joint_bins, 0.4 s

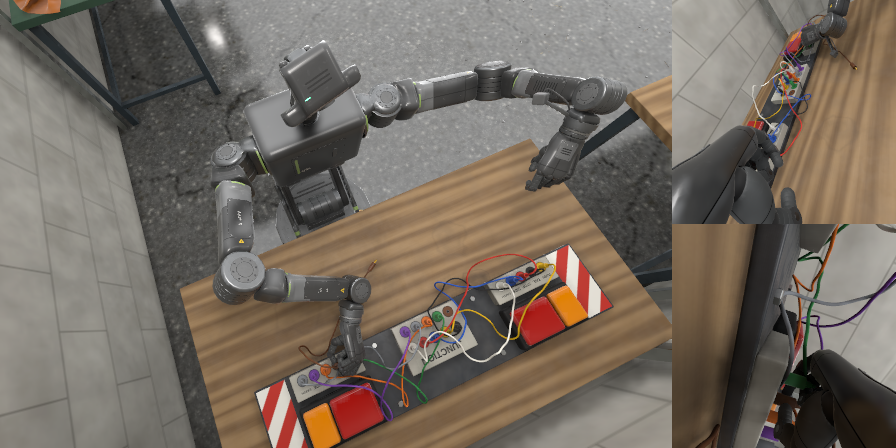R joints 113 15 -128 93 31 -92 53, 642 -193 884, 32 -88 -35, 95 30 11, 0, tips 15 36 106, 18 57 108, 7 45 64, -10 43 56, -22 42 51. L joints 84 82 -37 87 110 -98 -33, 419 473 1041, 0 0 -100, -70 71 0, 15, tips 17 -25 106, 17 -68 108, 6 -43 75, -10 -40 66, -21 -39 60. Torso joints 183. Base. Camera 555 -112 1781, -30 9 -95, 41 91 -4

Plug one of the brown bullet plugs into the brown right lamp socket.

128 128 128 128 128 128 128 48 126 103 139 123 154 139 127 127 136 128 127 134 128 127 134 128 128 128 128 128 128 128 41 128 128 128 128 128 128 128 128 128 128 128 128 128 128 128 128 128 128 128
